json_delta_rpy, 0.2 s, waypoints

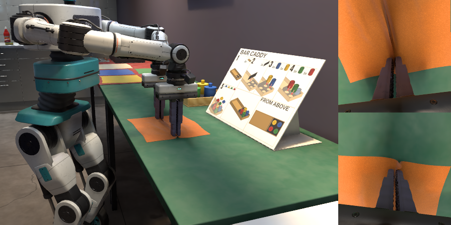R 571 -215 13, 0 0 -100, -83 -55 0, 5. L 465 -57 13, -1 0 -100, -83 -55 1, 6. Base. Camera 793 -1124 361, -25 92 -29, 96 26 1

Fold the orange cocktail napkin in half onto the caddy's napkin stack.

{"right": {"position": {"x": 0.6, "y": 1.1, "z": -3.1}, "rotation": {"roll": 0.2, "pitch": -0.2, "yaw": 0.7}, "grip": 0.00}, "left": {"position": {"x": -1.1, "y": -0.6, "z": -2.2}, "rotation": {"roll": -0.1, "pitch": -0.1, "yaw": 0.5}, "grip": 0.00}}
